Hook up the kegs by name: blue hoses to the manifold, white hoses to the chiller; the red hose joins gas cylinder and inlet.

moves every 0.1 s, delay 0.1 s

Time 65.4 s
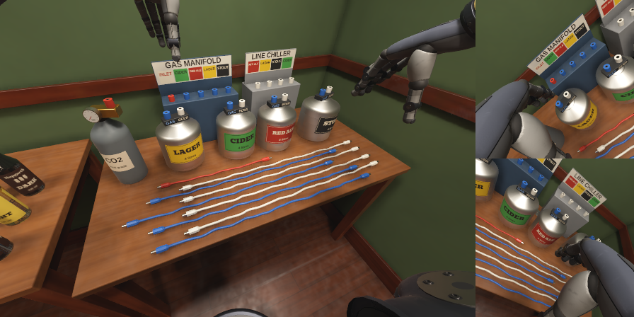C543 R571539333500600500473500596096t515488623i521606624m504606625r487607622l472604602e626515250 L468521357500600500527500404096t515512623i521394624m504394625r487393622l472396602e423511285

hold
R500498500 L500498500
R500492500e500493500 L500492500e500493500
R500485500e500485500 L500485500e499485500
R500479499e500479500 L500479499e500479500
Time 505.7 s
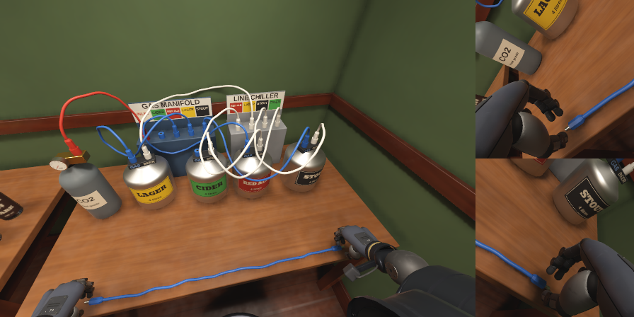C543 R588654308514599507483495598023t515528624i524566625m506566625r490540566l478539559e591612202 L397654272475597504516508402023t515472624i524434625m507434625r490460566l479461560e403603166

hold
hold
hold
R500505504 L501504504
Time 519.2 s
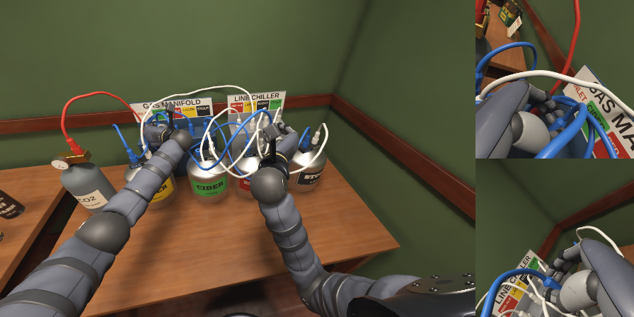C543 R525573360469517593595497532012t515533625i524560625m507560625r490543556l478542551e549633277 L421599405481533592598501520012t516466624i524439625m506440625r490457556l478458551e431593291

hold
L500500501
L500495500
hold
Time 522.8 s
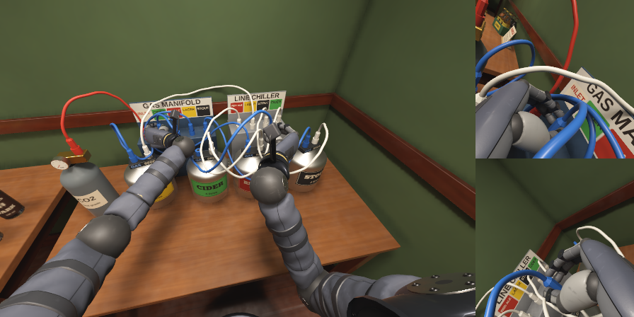C543 R525573360469517593595497532012t514533624i524560625m506561625r490543556l478542551e550633276 L421600405478527594598510520012t516466624i523439625m506440625r490457556l478458551e432595290

L500505500t502473489i498514495m499513494
Rt502515495 L501509500t505461478i497521491m499520489l500500501
L502511501t506457475i496523490m499522488e501498501
L501511502t505457474e500497501
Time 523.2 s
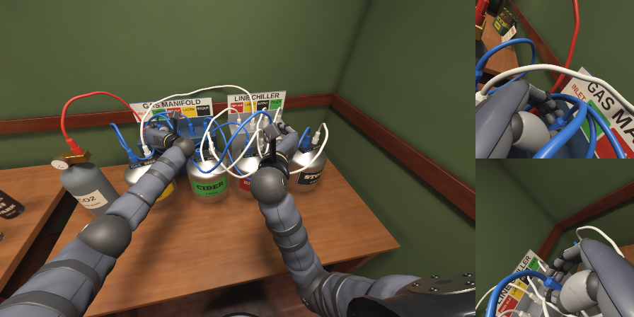C543 R525573360469517593595497532012t514533624i524560625m506561625r490543556l478542551e549633277 L421601405478526594598510520011t516465624i524439625m505441625r490457556l478458551e432595290

L501508503i497524489e501498501
L502507502i502525489l501500500
hold
Li497526489m500522488
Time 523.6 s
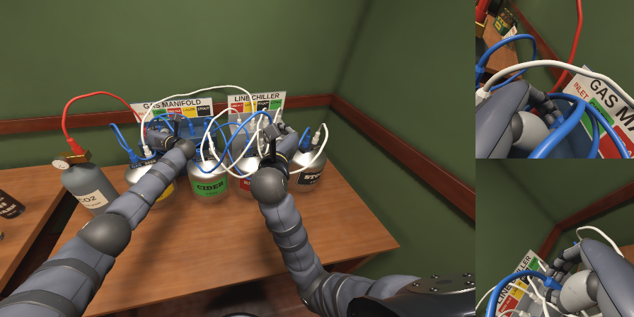C543 R525573360469517593595497532012t514533624i524560625m506561625r490543556l478542551e550633277 L421603406478526594597510520010t519464623i523438626m505441624r490457556l478458551e432594291

Lt503457474m500523488
L500503502
L500502502
L501504502
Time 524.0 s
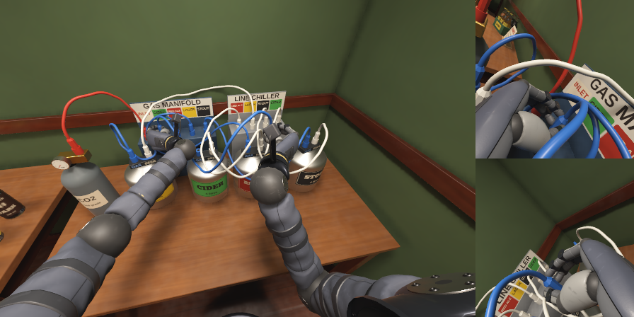C543 R525573360469517593595497532012t514533624i524560625m506561625r490543556l478542551e550633277 L421603406478527594597510520009t518463623i523437626m505441625r490457556l478458551e432594291

L502507503
L502508503e501497502
hold
hold
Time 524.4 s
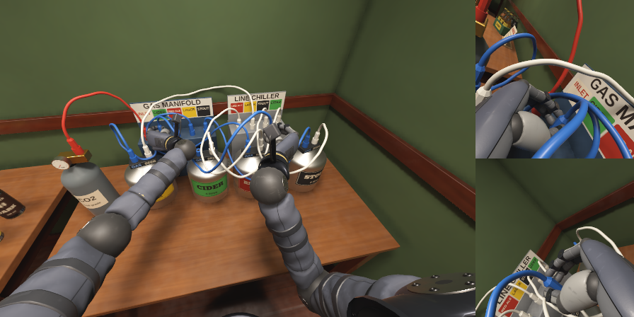C543 R525573360469517594595497532012t514533624i524560625m506561625r490543556l478542551e550633277 L421603406478526594597510520009t519463623i522437626m505441625r490457556l478458551e432594292

L501504501i497528488m500524487
L500501500t501464480i498524490m500520489r500501501
L500500500t498483493i499512495m500508495r500502504l501502503
Lt496504500i499500499m501496499r500502508l500501505
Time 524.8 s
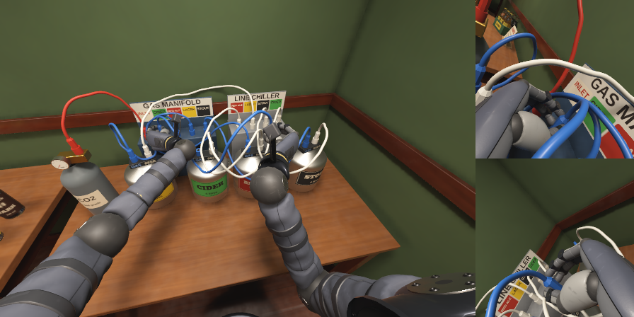C543 R525573360469517593595497532012t514533624i524560625m506561625r490543556l478542551e550633277 L421603405478527594597510520009t520463623i524437626m505441625r490457556l478458551e431594291

Rt503515495 Lt496509501i500497499m501493500r500501505l501502507
Lt495509501m501493501l500501505
Lt497507501i500497500m501494501r500500502l500501503
L499500500t499502500i500499500
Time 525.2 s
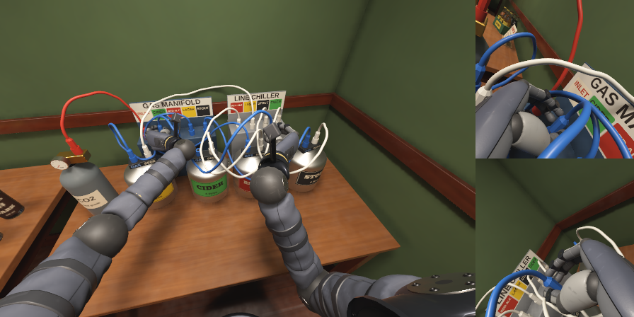C543 R525573360469517593595497532012t515533624i524560625m506561625r490543556l478542551e549633277 L421603405478527594598510520021t516471624i524435625m506435625r490459563l479461558e430594290

L498499500r500500502
Lt501499500r500500502
hold
Lm499500500
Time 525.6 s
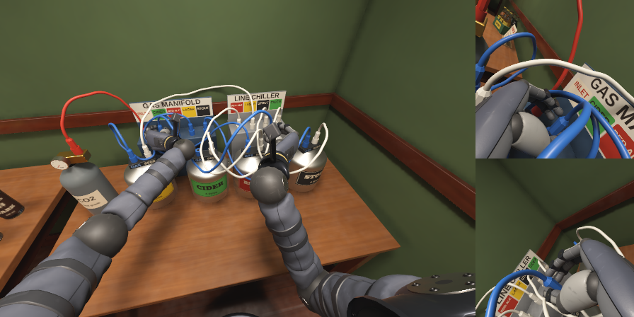C543 R525573360469517593595497532012t515533624i524560625m506561625r490543556l478542551e549633277 L421603405478527594598509520025t515473624i524434625m507432625r490459565l478461559e430594290

hold
Lm500501500
hold
L499499500502500496500
L499497500505500492500
L499497500504501493500
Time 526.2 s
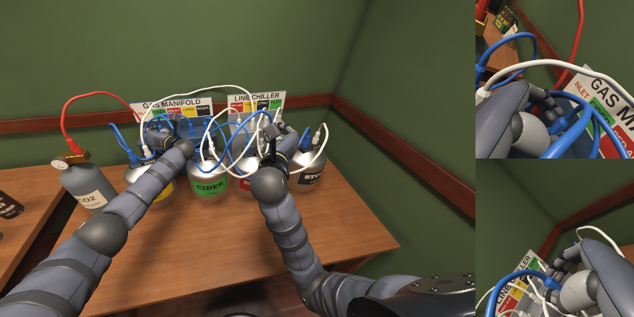C543 R525573360469517593595497532012t515533624i524560625m506561625r490543556l478542551e550633276 L421602405479526594598507520024t515473624i524434625m507434625r490459566l479461559e430594290

hold
hold
L500500500500500500500
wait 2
L500500500m499500500
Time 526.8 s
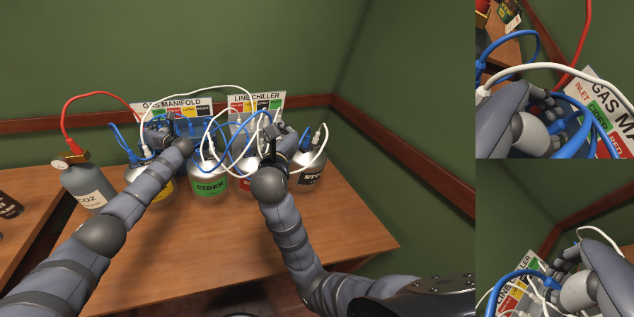C543 R525573360469517593595497532012t515533624i524560625m506561625r490543556l478542551e550633276 L421601405481524595598500520024t515473624i524434625m507434625r490459566l479461559e429594290

L501500500
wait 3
Lt500495500i500504500m501504500
hold
Lt500495500i500504500m500505500
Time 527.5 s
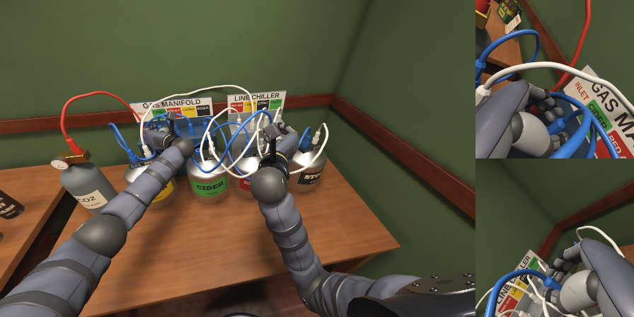C543 R525573360469517593595497532012t515533624i524560625m506561625r490543556l478542551e550633276 L421601405481524595598500520022t515471625i524435625m506436625r490459566l479461559e430594290

Lt500495500i500504500m499500500
Lt500500499i500504500
Lt500500499i500503500m500499499
Lt501488497i499505499m500507498r500500499l500500499
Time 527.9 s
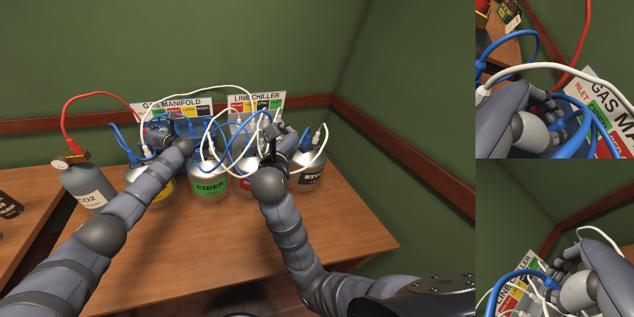C543 R525573360469517593595497532012t515533624i524560625m506561625r490543556l478542551e550633277 L421601405481524595598500520015t515468625i524439626m506438626r490459566l479461559e430594290

Lt502476492i498509496m500511496r500500497l501500497
hold
Lt503475491i498511496m500511495r500500497l501499497
Lr500500497
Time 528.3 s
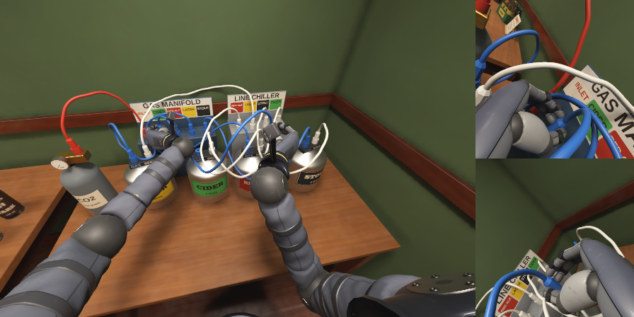C543 R525573360469517593595497532012t515533624i524560625m506561625r490543556l478542551e550633277 L421601405481524595598500519012t515466624i524440625m506439625r490459564l479461557e430594290

L498500501t503475490m499512495r500500497l500500498
Lt503474489i498512495m499513494r500500497l500500498
Li498513495r500500497l500500498
Lt503472488i498514495m500514494l500499498
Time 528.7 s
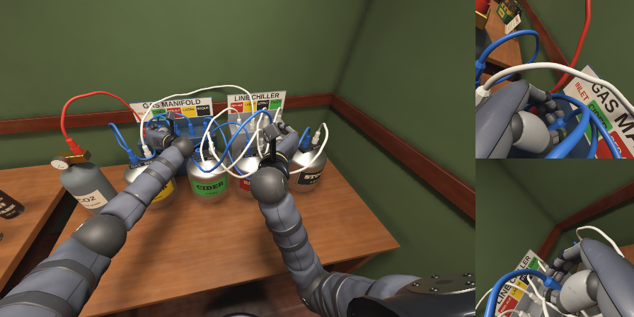C543 R525573360469517593595497532012t515533624i524560625m506561625r490543556l478542551e549633277 L421601405481524595598500519011t515465624i524440625m506440625r490459560l479460554e430594290

Lt503469486i497515494m499515493r500499498l500499498
Lt504467484i496516493m499516492
Lt505462480i496519492m498519490r499499498l500499499
L500504501t507454472i496524489m498524487r499499499
L502508502500500501500t507453470i496525488m501524486
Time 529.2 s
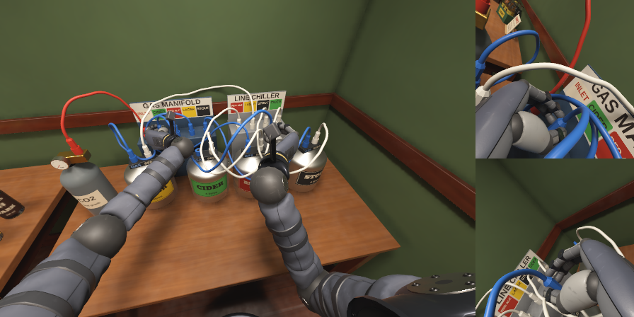C543 R525573360469517593595497532012t515533624i524560625m506561625r490543556l478542551e549633277 L421601405481524595598500520010t515465624i524440625m504440625r490459557l478459552e430594290

L503511502m503523487r500499499
L503513503m500524486
L503515504i497527487m499525486r500499499
L503516504t506454470
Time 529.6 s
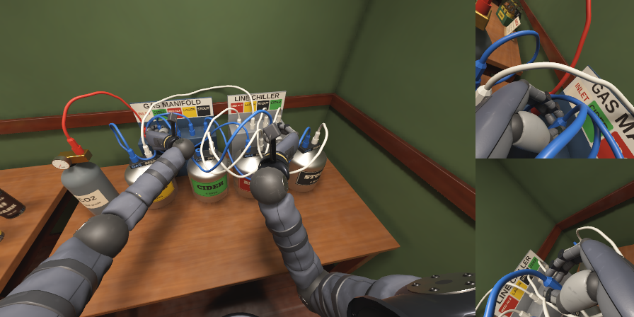C542 R525573360469517594595497532012t515533624i524560625m506561625r490543556l478542551e550633277 L421602406480523595598502520009t517463624i523439625m505440625r490458556l478458551e431594291

L504515504
R500502504
hold
hold
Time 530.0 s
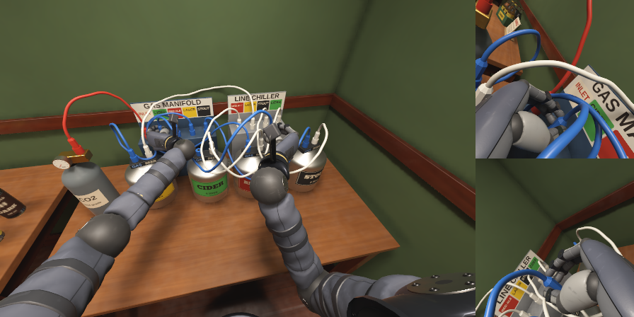C542 R525573360469517594595496532012t515533624i524560625m506561625r490543556l478542551e550633278 L421602406480522595598502520009t517463624i524439626m506440625r490457556l478458551e432594292

L503512505498501500500
L504511505497501502500
L504513505
L503516504e501498501
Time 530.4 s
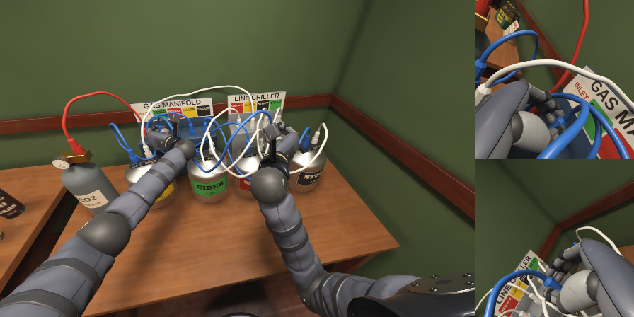C542 R526573360469517594595496532012t515533624i524560625m506561625r490543556l478542551e550633278 L421602406479523595598506520009t517463624i524439626m506440625r490457556l478458551e432594292

L503518505e502497502
Rt502514496m500492496 L503517505e504498502
L503518505e503498502
L503519506e503498502
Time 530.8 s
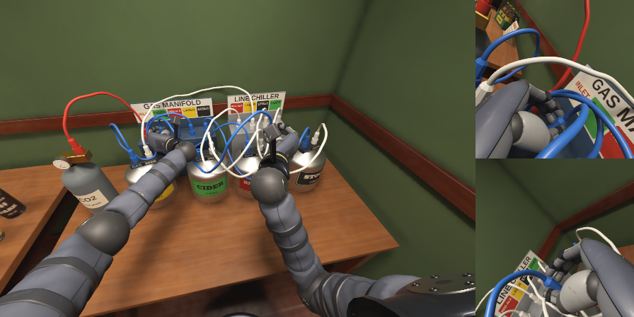C542 R525573360469516594595497532012t515533624i524560625m506560625r490543556l478542551e550634278 L421604407479522595598506520009t517463624i524438626m507440625r490457556l478458551e431593293

hold
L502519506
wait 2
L501509503
L500500501
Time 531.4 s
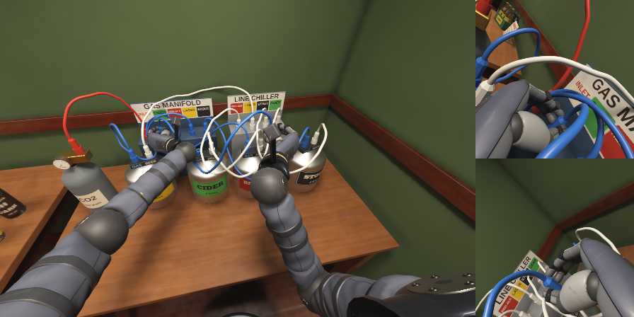C542 R525573360469516594595496532013t515533624i524560625m506560624r490543556l478542551e550634278 L421604407479522595598506520010t518463624i524438626m507439625r490457556l478458551e431592293

L501497500
L501495500
hold
L502496501
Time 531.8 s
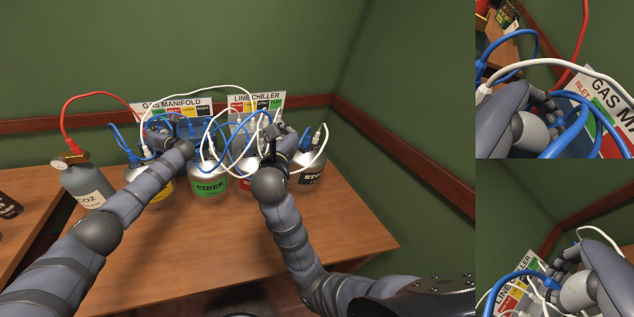C543 R526573359469517593595497532013t515533624i524560625m506560624r490543556l478542551e550633276 L421603404480525595598505520009t516463624i523439625m506440625r490457556l478458551e428592290

hold
hold
L501498500t507457474i497524489m498523487r500500501
L501500500t503475489i499513495m499512494r500502503l501501503
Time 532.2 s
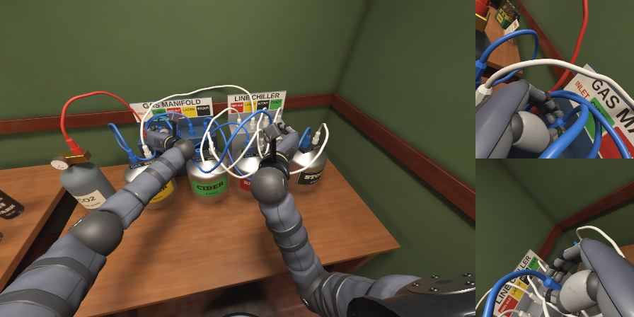C543 R526573359469517593595497532013t515533624i524560625m506560624r490543556l478542551e550633276 L421603405480525595598505520009t515463624i522439625m506440625r490457556l478458551e429592290

Lt500499499i500500499m500499499r500501505l501503505
Lt499508500i499495500m500495500r500501505l500501504
R500500500 Lt499509500i499495500m500495500l500501502
Lt500509500i500496500m500495500r500500502l500500502
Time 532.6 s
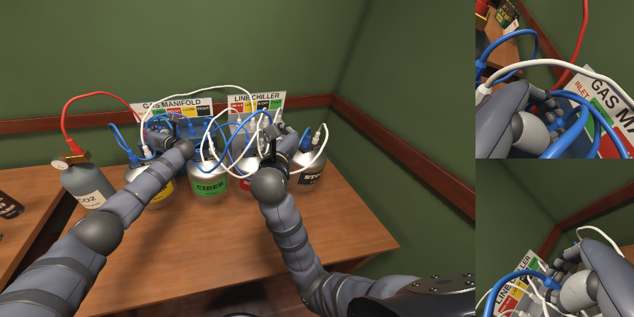C543 R526573359469517593595497532013t515533624i524560625m506560624r490543556l478542551e550633276 L421603405480524595598505520014t515466624i524437625m506437625r490459561l479461556e429592291

Lt500503501i500499500r500500502
Lr500500502l500500502
L498502499r500500502
L498502499t500499500m500499501l500500502
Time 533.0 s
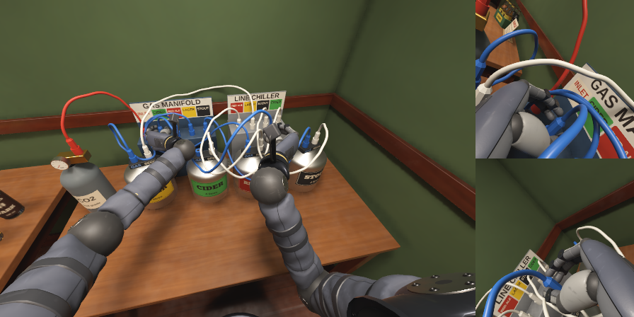C543 R525573360469517593595497532013t515533624i524560625m506560624r490543556l478542551e550633276 L422603405480524595598505519025t515473625i524434625m506433625r490459564l478461558e429592291

Lm500500501r500501501l501500501
Lr500501501l501500501
Lr500501501
hold
L501498497m500501500
L503494493
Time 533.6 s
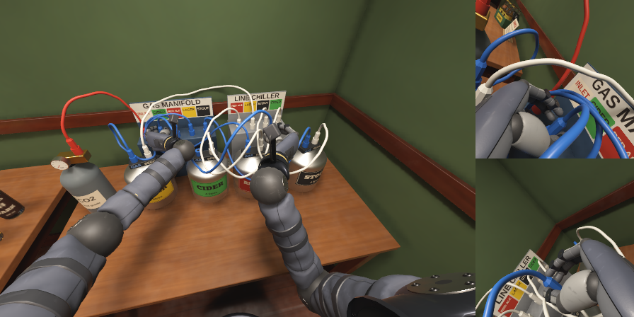C543 R525573360469517593595497532013t515533624i524560625m506560624r490543556l478542551e550633276 L421603405480524595598505519024t515472625i524434625m506433626r490460566l479461560e428592290

L507489484
L512484472
L514483461e477513485
L513486454e476513483
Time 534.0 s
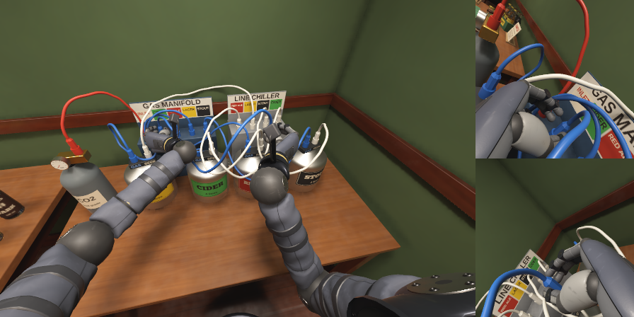C543 R525573360469517593595497532012t515533624i524560625m506560624r490543556l478542551e550633276 L424599398480525595598505519023t515472625i524434625m506435626r490460566l479461560e423596287

R496499499e501498504 L508488452m500499499e478515480
R490499499e504496510 L502488451e484523475
R480499499e502493518 L495489450499500501500e490530469
R469498499e493490523 L489493450498501502500e491532464
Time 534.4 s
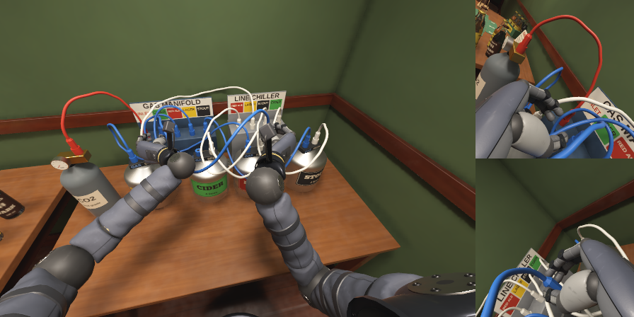C543 R522573359469517593595497532012t515533624i524560625m506560624r490543556l478542551e550633278 L428592374481525595598505519024t515472625i524434625m506434625r490460566l479461560e414603278

R460497499500501500500e478490518 L483496452498502502500m500500501e482523462
R454497499e467490511 L478499453497503503500e471512462
R451497501e469487515 L472500456496503504500e464503461
R451498503499500500500e478481527 L467501460496504504500e461497458
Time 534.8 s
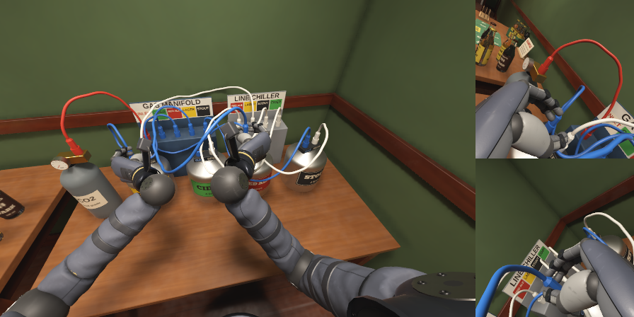C543 R504572359470517594595497531012t515533624i524560625m506560624r490543556l478542551e543629286 L420591353483529594598509515024t515472624i524434625m506434626r490460566l479461560e406613262

R454499506499501500500e484475534 L463502466495504504500e459491455
R455500508t501517494i499493498m499492497e485471535 L459502471495504504500e460484453
R455502511500500500500t502520493i499492497m499491496e485469532 L459502476496504503500e464480455
R456504515500500500500t502522492i499491497m499490496e484468529 L464502480496503503500e470479461
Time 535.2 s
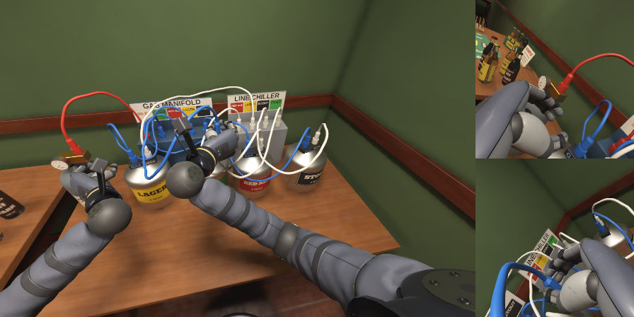C543 R484572362471517594595497530012t515533624i524560625m506560625r490543556l478542551e534618299 L404592339487535593598516508024t515472624i524434625m506434626r490460566l479461560e388609242

R461508521e485469525 L472501486497502502500e478481471
R469514528499500500500e489470522 L482501492498501501500
R481519529499501500500e497476518 L491500496
R494522525e504489510
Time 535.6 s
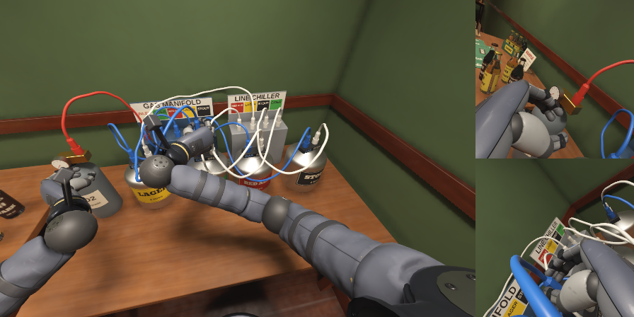C543 R468576372473517595596496528012t515534624i524560625m505560625r490543556l478542551e528605310 L393593333489538592598518504024t515472624i524434625m506434626r490460566l479461560e378601229

R502521518e508501503 L500500500
R505515511t503523491i498491497
R504508505
hold
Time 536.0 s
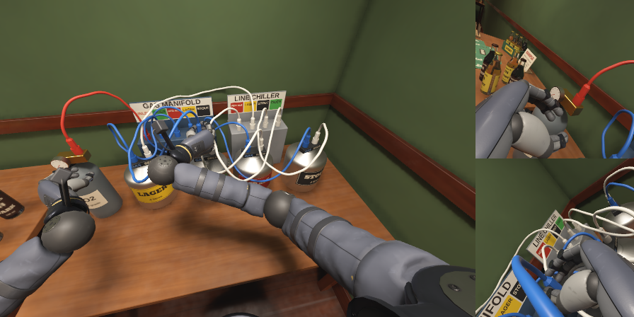C543 R468583379473517595596496528012t515534624i524560625m505560625r490543556l478542551e530602313 L393592333489538592598518504024t515472624i524434625m506434626r490460566l479461560e378601228

hold
hold
hold
hold
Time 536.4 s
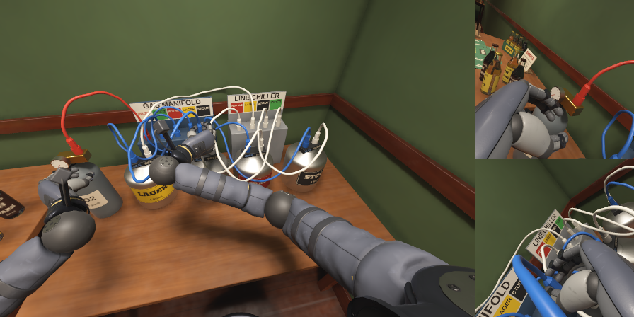C543 R469584379473517595596496528011t515534624i524560625m505561625r490543556l478542551e530603313 L393592333489538592598518504024t515472624i524434625m506434626r490460566l479461560e378601228

hold
L501500501
hold
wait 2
R497506501
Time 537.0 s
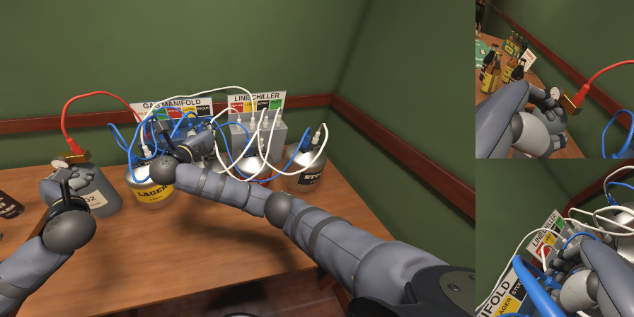C543 R469584379473518595596496528011t515534624i524560625m505561625r490543556l478542551e530603313 L393592333489538592598518504024t515472624i524434625m506434626r490460566l479461560e378601228

R494512502e498498501
R491519502500500499500e498495502
R490525503e497495502
R491528503499499499500e497496502 L500500501
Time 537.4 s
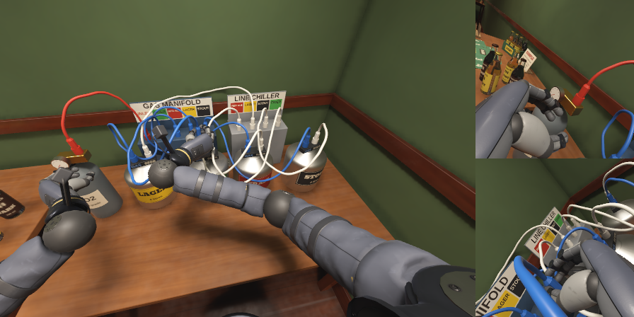C543 R466588379474517595596495528011t515534624i524560625m505561625r490543556l478542551e529602313 L393592333489538592598518504024t515472624i524434625m506434626r490460566l479461560e378601229

R493528503499499499500e498498501
R498521504e500498501
R502514504e501498502
R504509503e502497504
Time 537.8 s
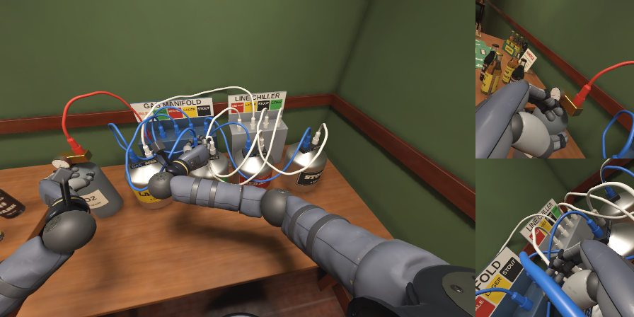C543 R463599379473518595596494528011t516533624i524560625m505559625r490543556l478542551e528601313 L393593333489538592598518504024t515472624i524434625m506434626r490460566l479461560e378601229

R505506503e503497504 L502500501
R504505503e502499502
R503506503
L501500500
